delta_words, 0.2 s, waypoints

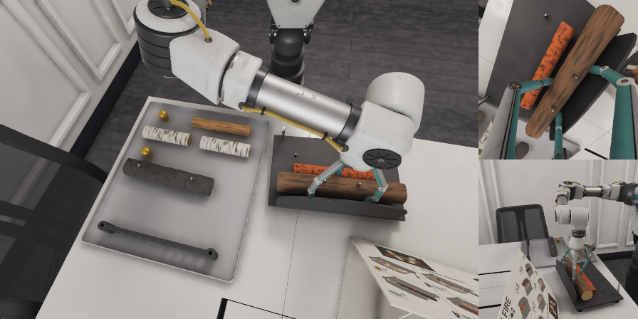R 208 618 245, -1 100 -3, -13 -3 -99, 101, tips 0 -19 202, 65 40 199, -65 39 200. Base. Camera 694, -6 89 46, 100 7 0

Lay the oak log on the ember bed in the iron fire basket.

R down 10 away 1 tipaway 0 close 15t500527491i493480501m506480501 B500500500
